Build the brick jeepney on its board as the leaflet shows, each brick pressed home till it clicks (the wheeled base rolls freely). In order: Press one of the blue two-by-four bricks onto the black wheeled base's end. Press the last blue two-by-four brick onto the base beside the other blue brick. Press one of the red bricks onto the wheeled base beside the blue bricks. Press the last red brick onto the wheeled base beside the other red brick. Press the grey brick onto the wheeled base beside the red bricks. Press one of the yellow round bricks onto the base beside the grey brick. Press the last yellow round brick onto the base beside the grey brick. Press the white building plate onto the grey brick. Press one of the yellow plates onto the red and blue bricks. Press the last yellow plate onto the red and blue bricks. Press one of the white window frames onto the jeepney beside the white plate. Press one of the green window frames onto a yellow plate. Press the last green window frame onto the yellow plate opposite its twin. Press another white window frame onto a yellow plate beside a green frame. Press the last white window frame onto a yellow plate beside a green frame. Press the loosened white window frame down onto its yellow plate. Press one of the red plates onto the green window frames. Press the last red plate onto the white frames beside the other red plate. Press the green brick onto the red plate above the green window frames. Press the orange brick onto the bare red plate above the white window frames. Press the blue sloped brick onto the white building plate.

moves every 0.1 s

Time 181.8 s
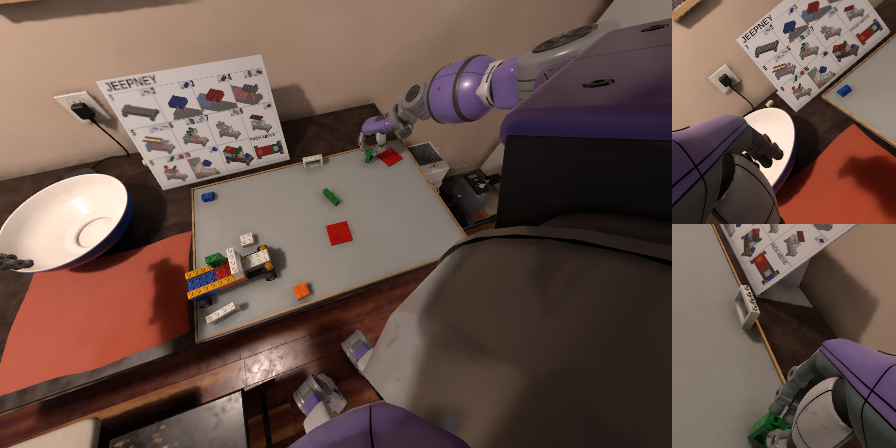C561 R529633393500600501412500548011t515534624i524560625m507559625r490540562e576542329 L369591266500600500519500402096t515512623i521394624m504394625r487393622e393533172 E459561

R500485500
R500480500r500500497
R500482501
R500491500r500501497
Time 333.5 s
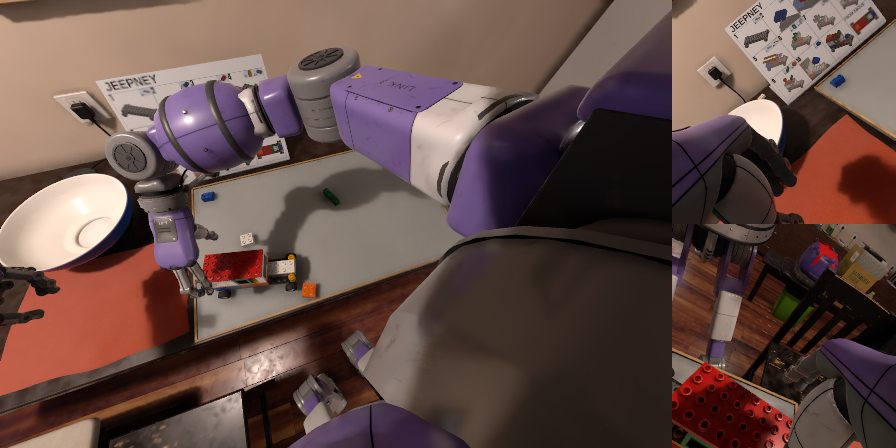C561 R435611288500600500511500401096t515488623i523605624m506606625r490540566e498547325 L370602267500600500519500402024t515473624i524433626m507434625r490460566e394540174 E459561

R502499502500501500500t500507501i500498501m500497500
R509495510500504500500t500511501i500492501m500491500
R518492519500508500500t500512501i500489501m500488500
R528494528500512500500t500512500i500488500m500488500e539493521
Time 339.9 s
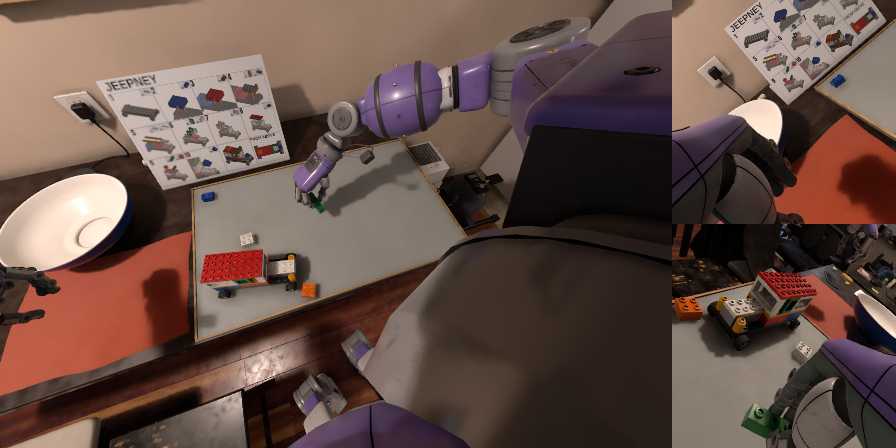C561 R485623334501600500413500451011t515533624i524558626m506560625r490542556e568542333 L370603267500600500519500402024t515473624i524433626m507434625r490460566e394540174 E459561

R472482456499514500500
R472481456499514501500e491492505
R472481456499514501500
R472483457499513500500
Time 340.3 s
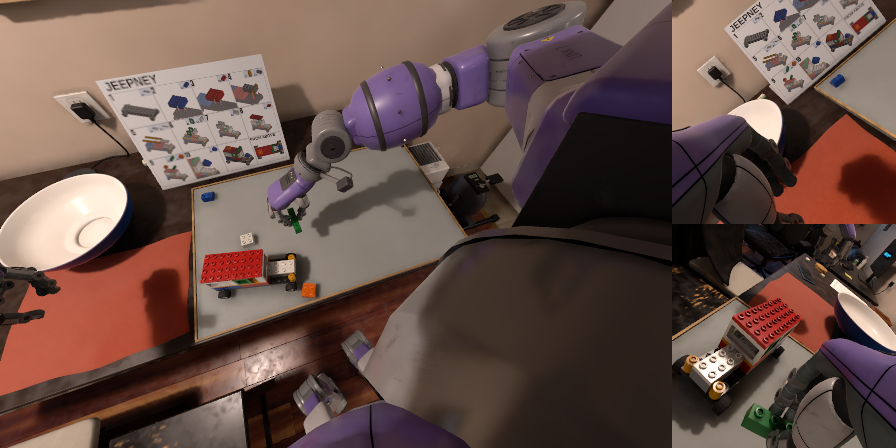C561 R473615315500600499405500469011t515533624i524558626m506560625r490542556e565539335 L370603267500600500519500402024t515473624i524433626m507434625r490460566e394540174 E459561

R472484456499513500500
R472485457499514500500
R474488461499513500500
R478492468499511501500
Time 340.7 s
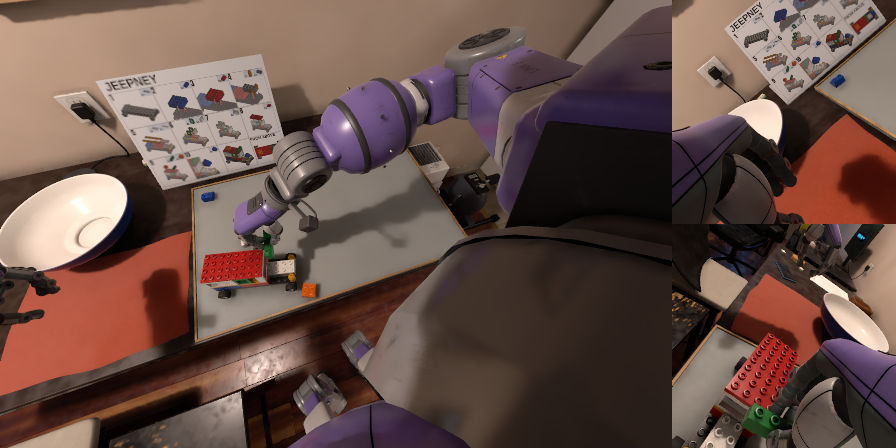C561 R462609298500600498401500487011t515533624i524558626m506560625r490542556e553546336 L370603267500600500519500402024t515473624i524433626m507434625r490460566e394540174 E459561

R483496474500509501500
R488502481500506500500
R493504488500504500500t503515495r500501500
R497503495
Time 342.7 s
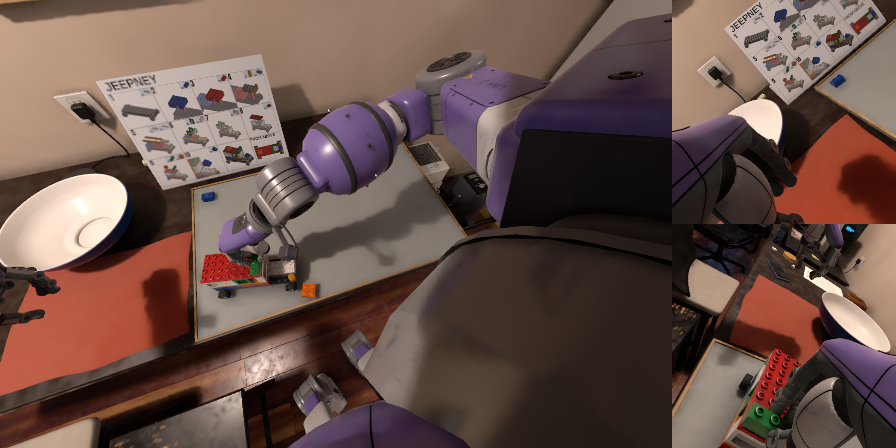C561 R457612291499600496400499493010t515534624i524559626m506560625r490543556e544552335 L370603267500600500519500402024t515473624i524433626m507434625r490460566e394540174 E459561

R499501501
R500501500
R501500498
R500501499
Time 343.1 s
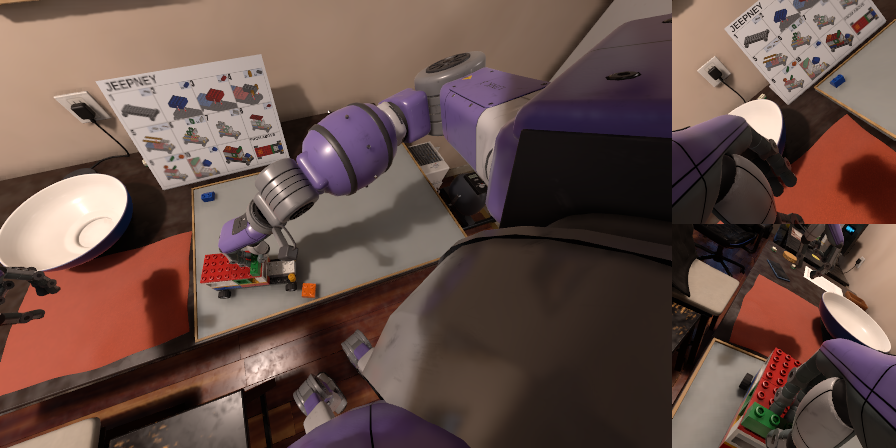C561 R457613291499600496400499493010t515534624i524559625m506560625r490543556e544552335 L370603267500600500519500402024t515473624i524433626m507434625r490460566e394540174 E459561

R500501501499500500500
R500501501
R500502500
R500504499
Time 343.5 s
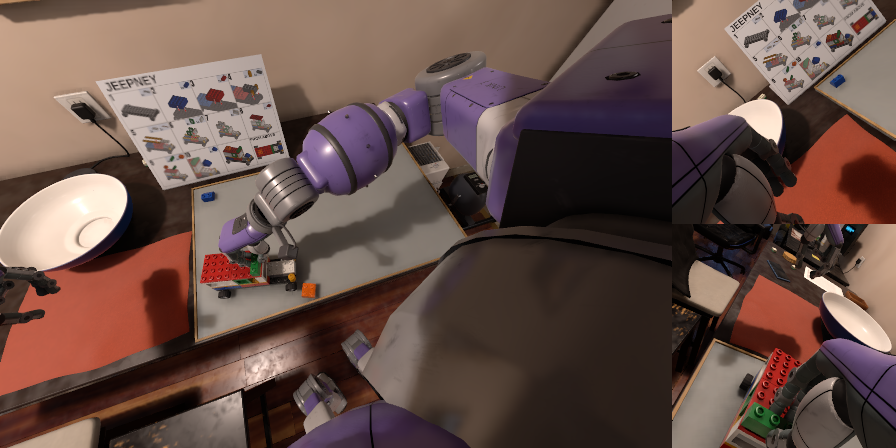C561 R457613291499600495400499493010t515534624i524559625m506560625r490543556e544552335 L370603267500600500519500402024t515473624i524433626m507434625r490460566e394540174 E459561

R500507500
R501509500
R501511500
hold
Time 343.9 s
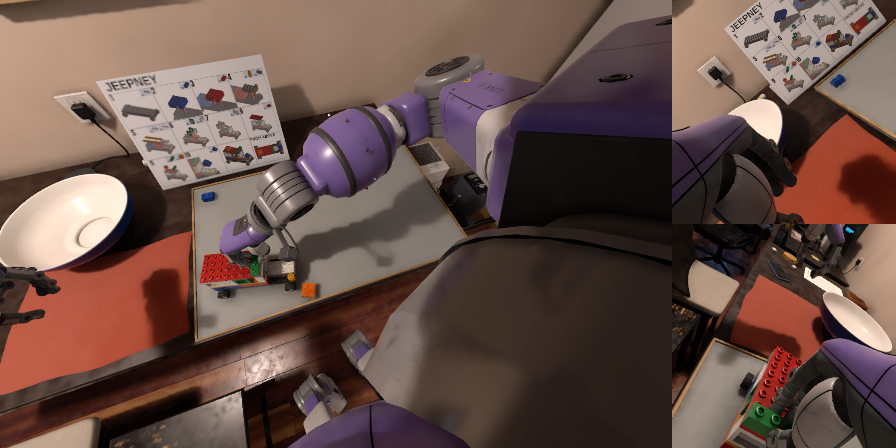C561 R457614291499600496400498493010t515534624i524558625m506559624r490543556e544553335 L370603267500600500519500402024t515473624i524433626m507434625r490460566e394540174 E459561

hold
R502508500
hold
Rt502516495i498491497m500494498
R501504500t501505498i499497499m500498499
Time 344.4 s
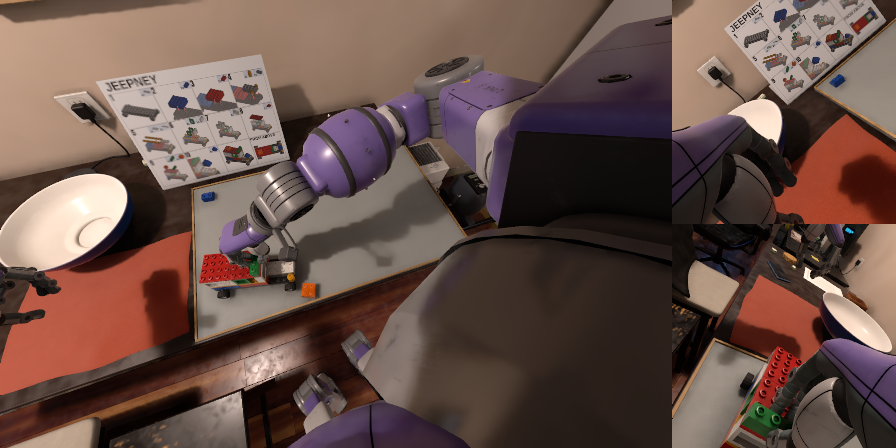C561 R456614291498600496400498493010t515534624i524558625m506559624r490543556e544553335 L370603267500600500519500402024t515473624i524433626m507434625r490460566e394540174 E459561

R500501500500500500500t500499500i500501500m500501500
Rt500499500i500501500m500501500
R500501500t500499500i500502500m500502500
Rt500498500i500502500m500502500
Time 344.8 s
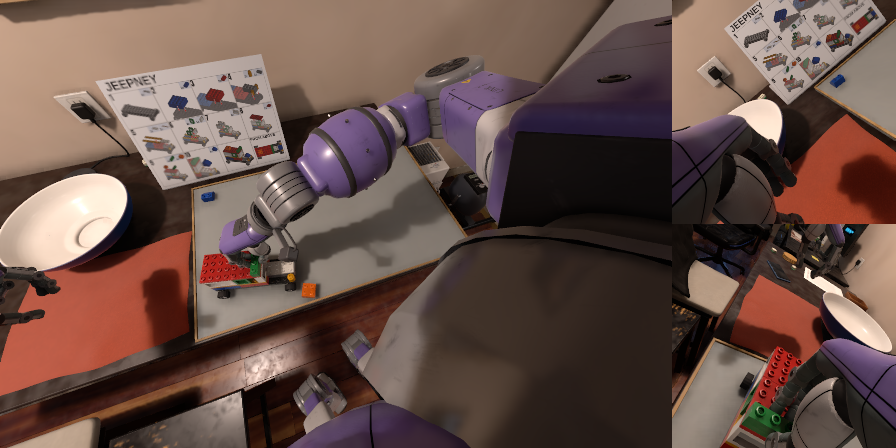C561 R457614291498600496400498493014t515531624i524560625m506561624r490543556e544554335 L370603267500600500519500402024t515473624i524433626m507434625r490460566e394540174 E459561

Rt500495500i500507500m500506500r500499501
Rt500494500i500507500r500498505
Rt500496500m500505500r500497507
Rm500502501r500498506
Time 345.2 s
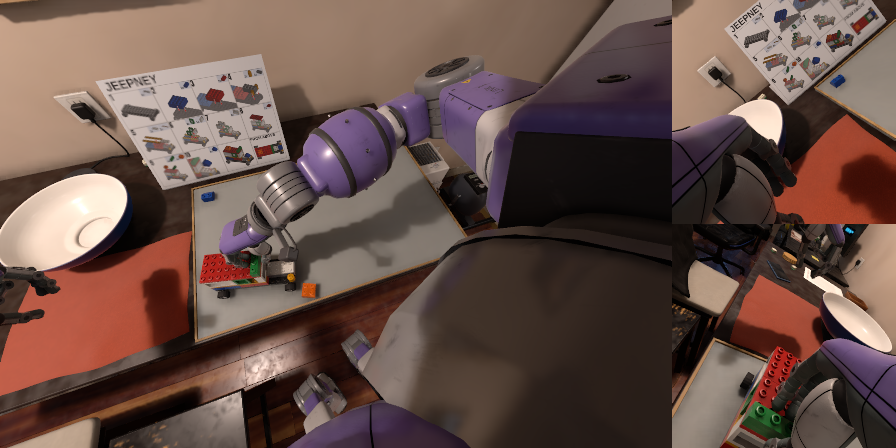C561 R457614291498600496400498493026t515526624i524567625m506567624r490541561e544554335 L370603267500600500519500402024t515473624i524433626m507434625r490460566e394540174 E459561

Ri500501500m500501501r500499505
R500498499500499500500t500497500i500503500m500503500
R503488498500495500500t500491500i500509500m500509500
R506479498500490500500
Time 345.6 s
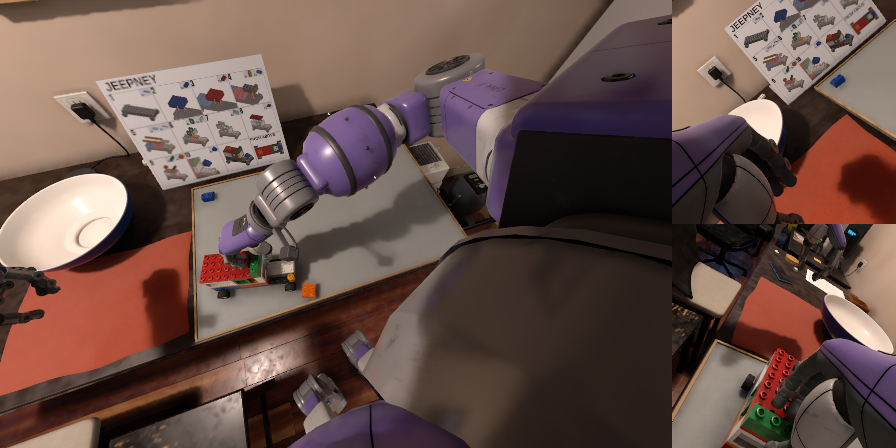C561 R457612290499600496401498490034t515522624i524571625m506571625r490540565e545552335 L370603267500600500519500402024t515473624i524433626m507434625r490460566e394540174 E459561

R509481497500485500500
R511489496500482500500
R512494496501481500500
R512497496501481499500
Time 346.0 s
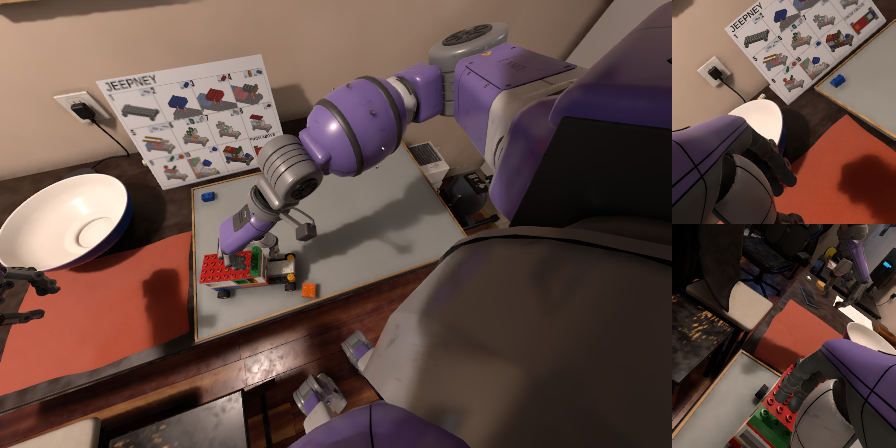C561 R461606289499600496406498466045t515517624i524577625m506577625r490540565e547544337 L370603267500600500519500402024t515473624i524433626m507434625r490460566e394540174 E459561

R512499495500481499500e500484504
R511500496500481500500
R511501496500481500500
R512502495500481500500
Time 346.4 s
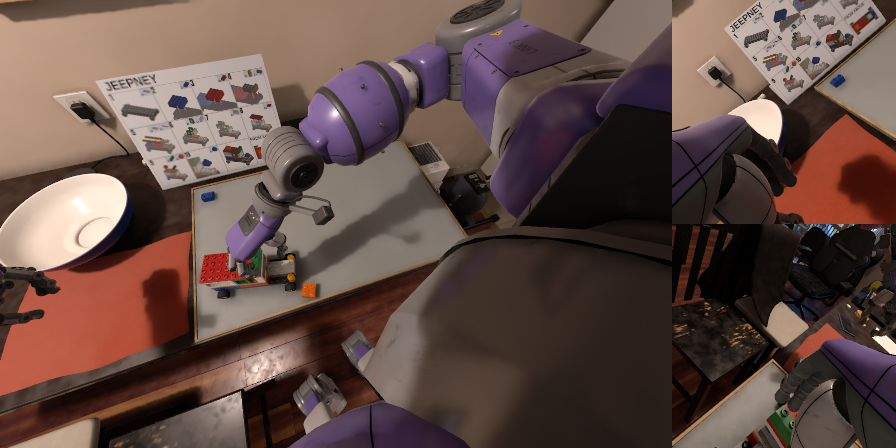C561 R467606287500600497419499441045t515517624i524577625m506577625r490540565e548539339 L370602267500600500519500402024t515473624i524433626m507434625r490460566e394540174 E459561

R512503495501481500500
R512504496501481500500
R511504496500481500500
R512505495500481500500
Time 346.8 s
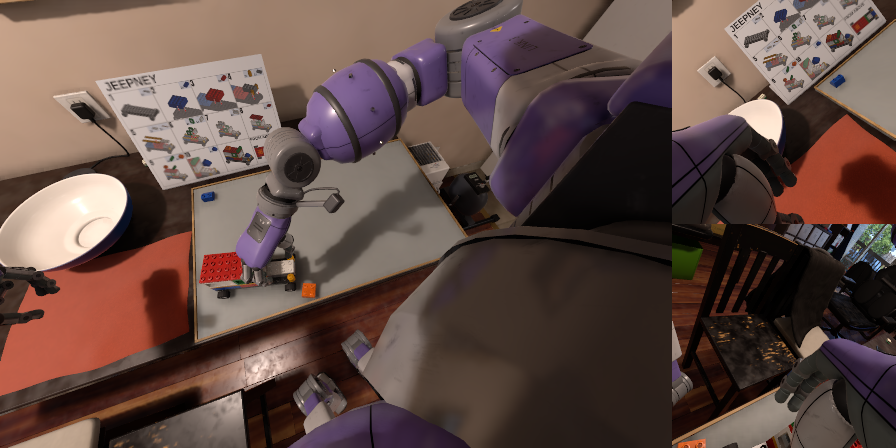C561 R472607285501600498439499421045t515517624i524577625m506577625r490540565e547538339 L370602267500600500519500402024t515473624i524433626m507434625r490460566e394540174 E459561

R512506495501481500500
R512508495501480500500
R511510496500480500500
R511512496500481500500e491504500
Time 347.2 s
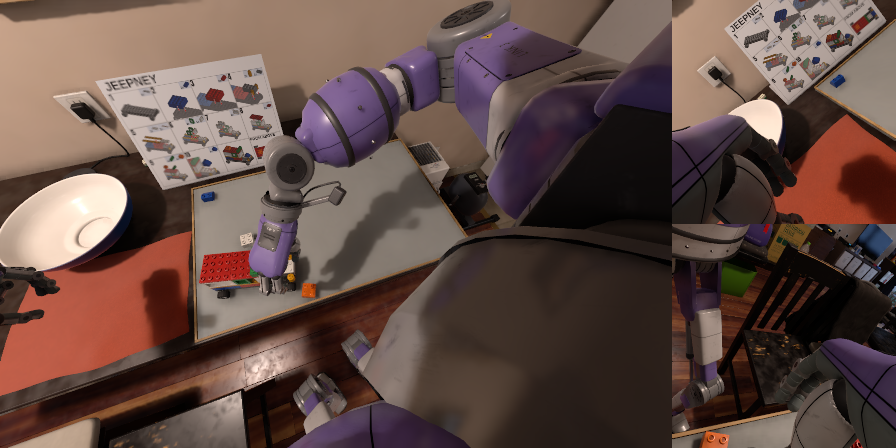C561 R477610283501600499464499407045t515517624i524577625m506577625r490540565e545540339 L370602267500600500519500402024t515473624i524433626m507434625r490460566e394540174 E459561

R512515496501482500500e490504499
R512519495501481501500
R511526495500483501500
R509532496500486500500
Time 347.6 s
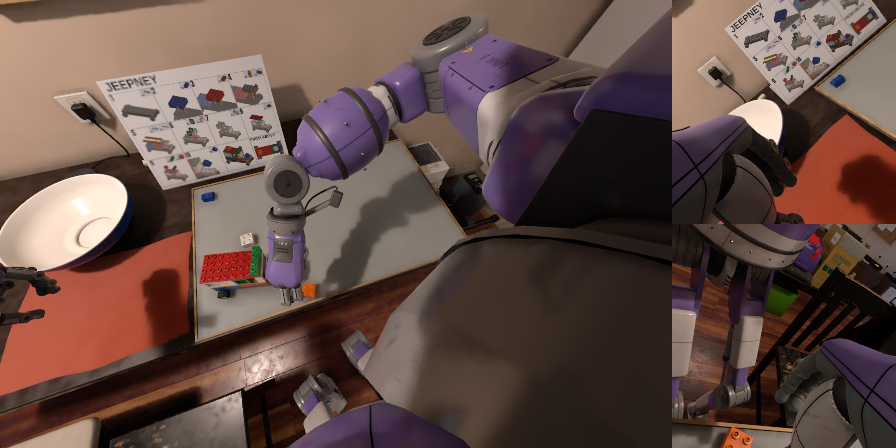C561 R482621281500600499492499400045t515517624i524577625m506577625r490540565e540547337 L370603267500600500519500402024t515473624i524433626m507434625r490460566e394540174 E459561

R506530498500491500500
R503525499500495500500
R501514500
hold
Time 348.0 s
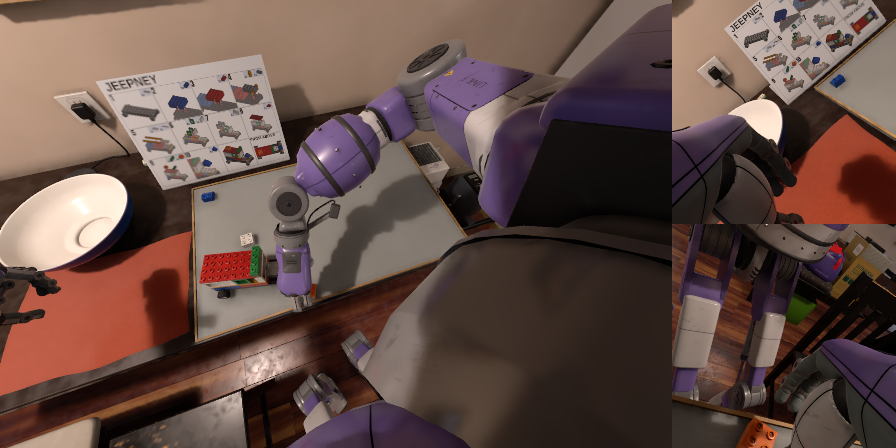C561 R483629281500600499499499400045t515517624i524577625m506577625r490540566e538550336 L370603267500600500519500402024t515473624i524433626m507434625r490460566e394540174 E459561

hold
hold
hold
R501505501501502500500
R502510501501504500500e501501500
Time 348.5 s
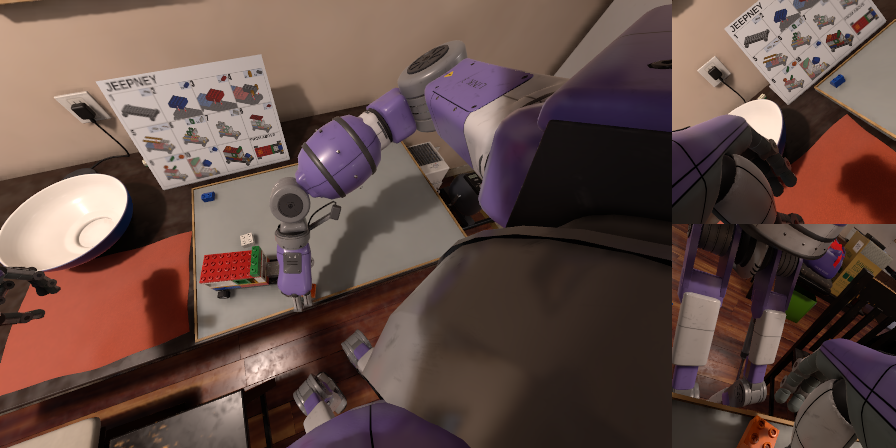C561 R484631281500600500497500400045t515517624i524577625m506577625r490540566e539551336 L370603267500600500519500402024t515473624i524433626m507434625r490460566e394540174 E459561

R501512500500504500500
R500512500
R500513500
R501513500
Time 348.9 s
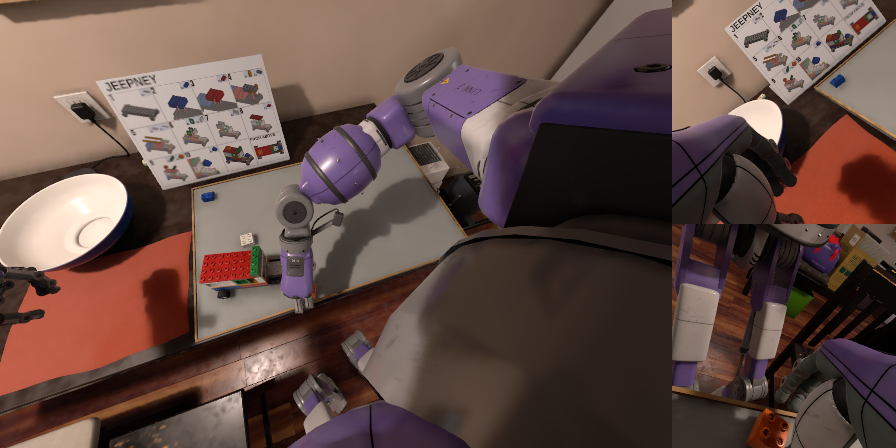C561 R484636281500600500495500400045t515517624i524577625m506577625r490540566e538552335 L370603267500600500519500402024t515473624i524433626m507434625r490460566e394540174 E459561

R500510500
R500508500
hold
hold
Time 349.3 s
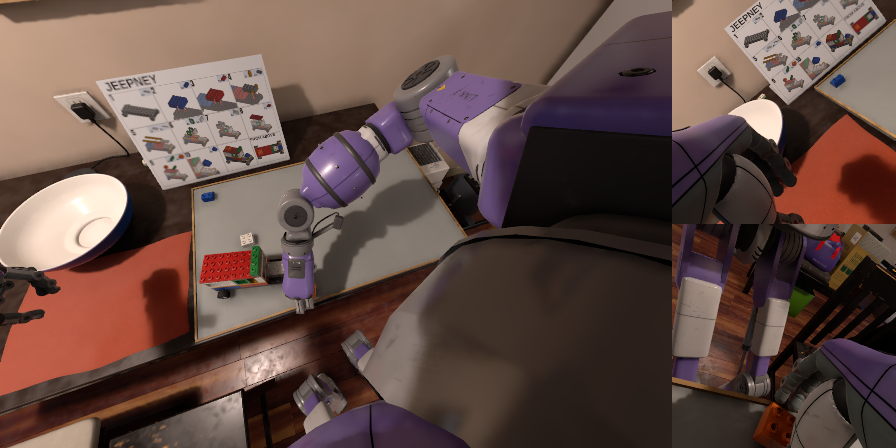C561 R484639281500600500495500400045t515517624i524577625m506577625r490540566e538554335 L370603267500600500519500402024t515473624i524433626m507434625r490460566e394540174 E459561

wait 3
Rt500505500i500495500m500495500
hold
Rt500505500m500495500
Rt500504500i500496500m500495500
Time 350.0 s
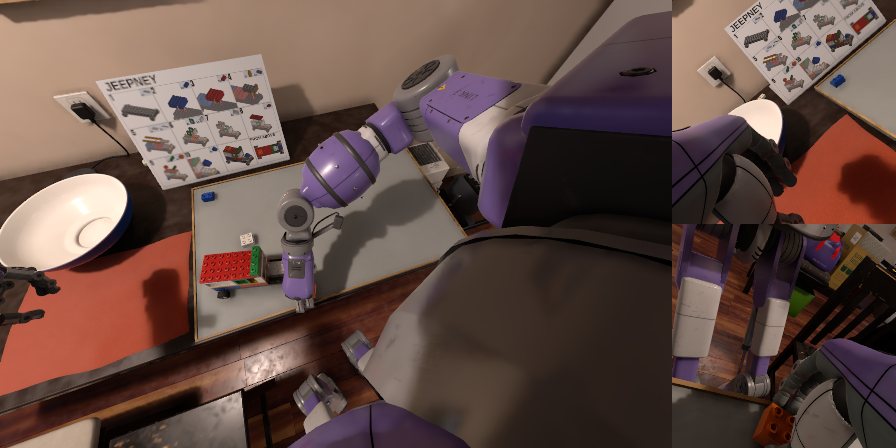C561 R484639281500600500495500400036t515521624i524572625m506572625r490540566e538554335 L370603267500600500519500402024t515473624i524433626m507434625r490460566e394540174 E459561

Ri500496500m500495500
Rt500503500i500496500m500495500
Rt500503500i500496500m500495500
Rt500499500i500495500m500500499
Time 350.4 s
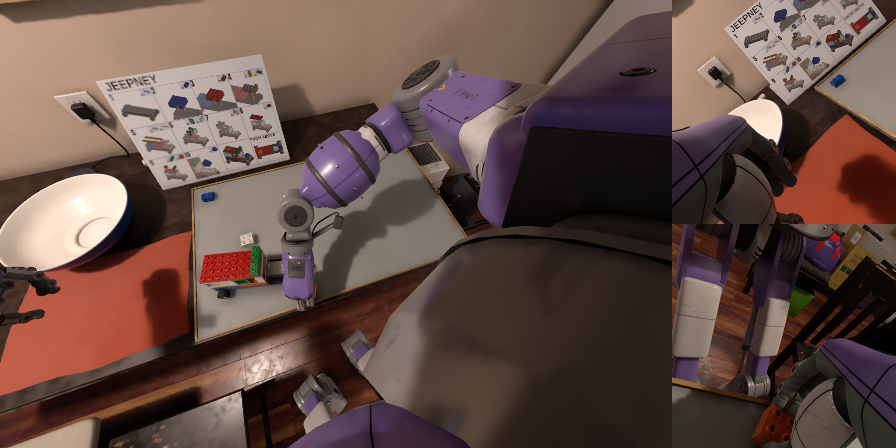C561 R484639281500600500495500400029t515523624i524568625m506567626r490540566e538554335 L370603267500600500519500402024t515473624i524433626m507434625r490460566e394540174 E459561

Rt500502500i500499500m500498499
Rt501509498i500498499m500496498r500500499
Rt501515497i499496498m500493498r500500497
Rt501515497i499495499
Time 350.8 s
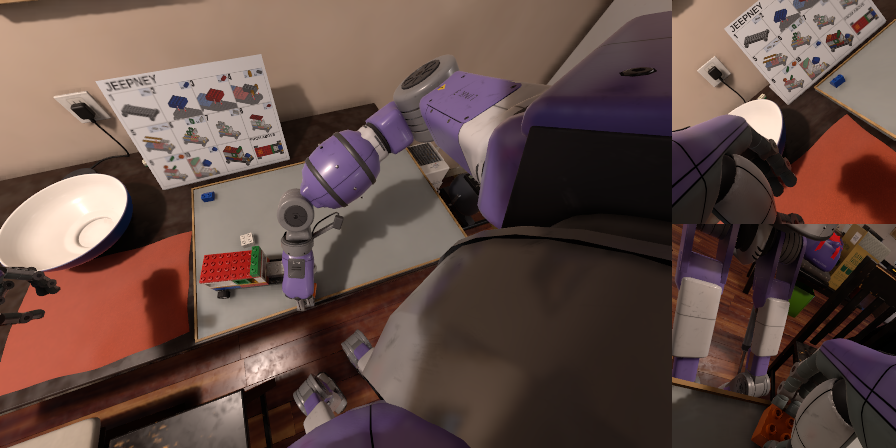C561 R484639281500600500495500400027t515525624i523567625m506567625r490540563e538554335 L370603267500600500519500402024t515473624i524433626m507434625r490460566e394540174 E459561

R500497500i499494499m500492498r500500497
R500492500r500500497
R500485500i499493498
R500480500r500501497
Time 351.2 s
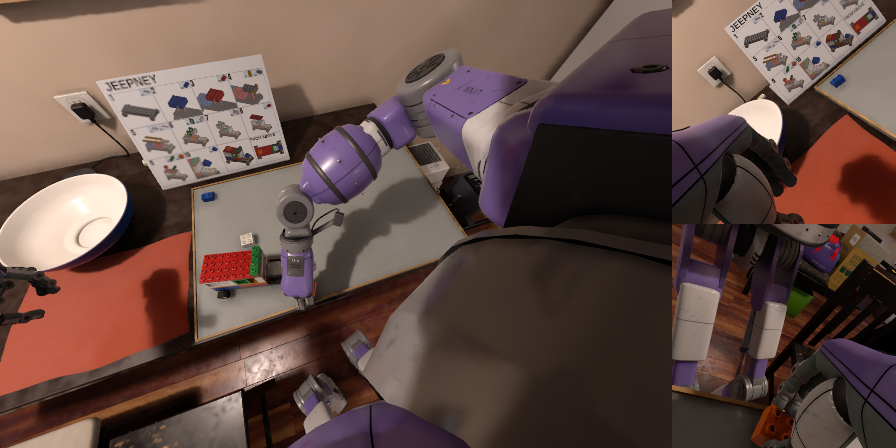C561 R484634281500600500495500400027t515525624i523567625m507566625r490540560e539553335 L370603267500600500519500402024t515473624i524433626m507434625r490460566e394540174 E459561

R500483500
R500491500
Rr500501498
hold
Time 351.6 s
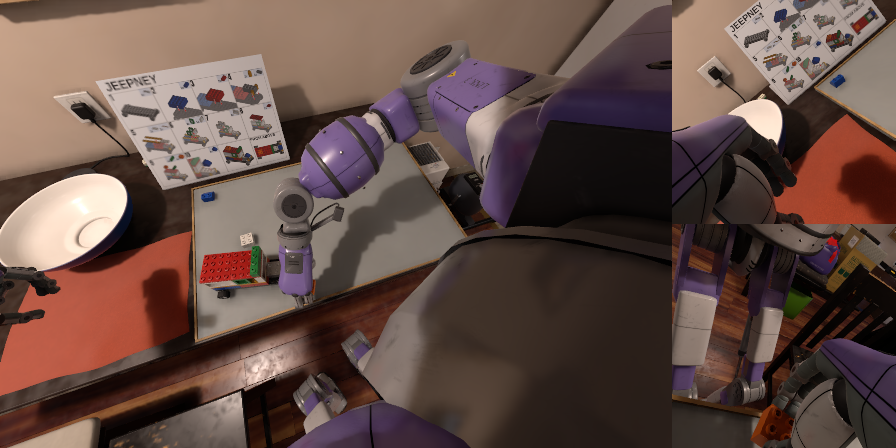C561 R484631281500600500495500400027t515524624i523567625m507566625r490542558e540551336 L370603267500600500519500402024t515473624i524433626m507434625r490460566e394540174 E459561

hold
R499485500500501500500r500501499e500490503
R496469500500503500500
R491458502500507500500
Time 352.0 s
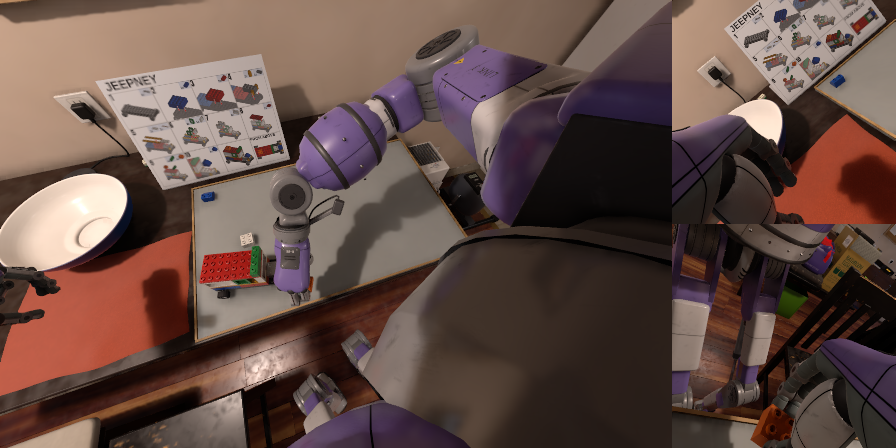C561 R483622281500600500491500400027t515524624i523567625m507566625r490543556e540547337 L370603267500600500519500402024t515473624i524433626m507434625r490460566e394540174 E459561

R486455502500511500500
R480460503500515500500
R477469503500518500500e497483503
R477479503500519500500
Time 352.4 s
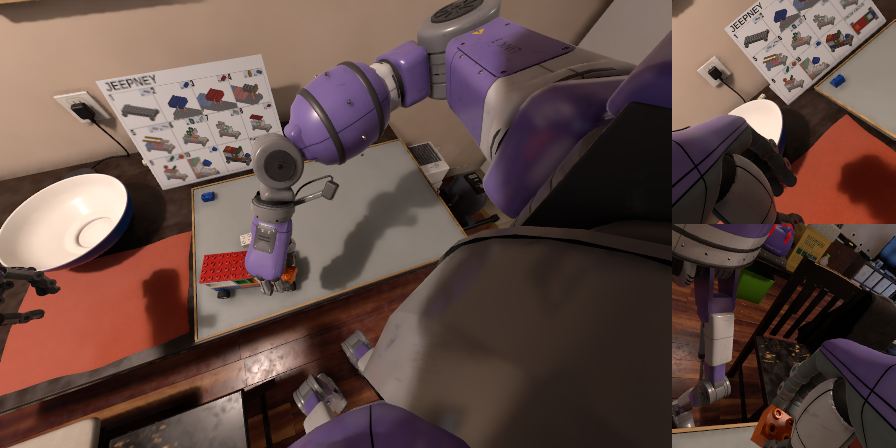C561 R474607283500600501469501405027t515524624i523567625m507566625r490543556e541539339 L370603267500600500519500402024t515473624i524433626m507434625r490460566e394540174 E459561

R477484503500518500500
R477489504500518500500
R477491504500519501500
R476493503500519501500
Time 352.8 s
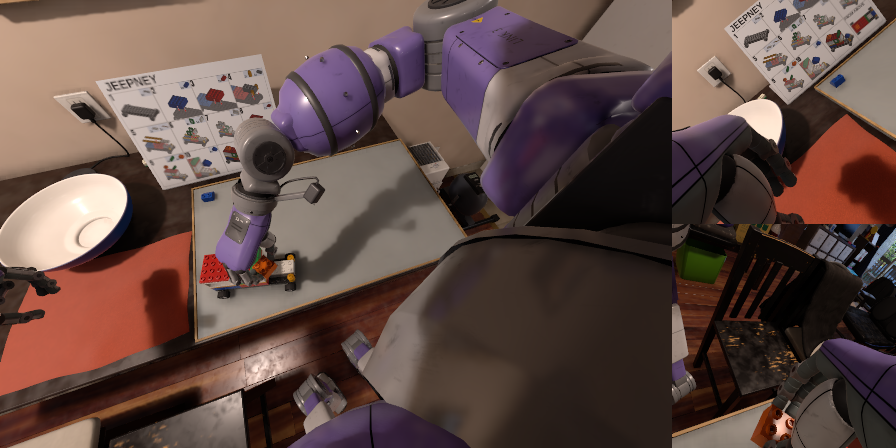C561 R464602284500600501444501417027t515524624i523567625m507566625r490543556e539536339 L370603267500600500519500402024t515473624i524433626m507434625r490460566e394540174 E459561

R477495503500518501500e489495500
R477497504500518500500
R477498504500519500500
R477499503500519501500i500495499
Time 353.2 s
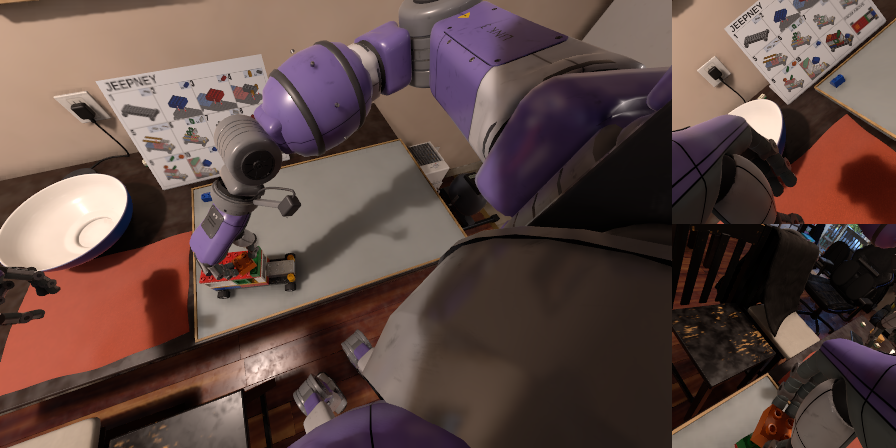C561 R454601285500600501424501435027t515524624i523567625m507566625r490543556e534535339 L370603267500600500519500402024t515473624i524433626m507434625r490460566e394540174 E459561

R477500503501519501500
R477501503501519500500
R477502503500519500500
R477504504500519501500
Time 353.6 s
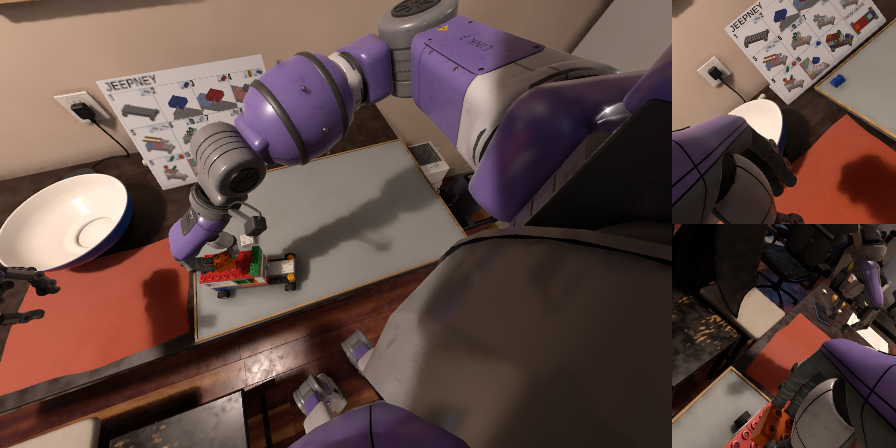C561 R444601287500600501409501459027t515525624i524567625m507566625r490543556e527538338 L370603267500600500519500402024t515473624i524433626m507434625r490460566e394540174 E459561

R478507504500518501500
R479510503500517501500e483513494
R480515503501516500500
R486518502501511500500
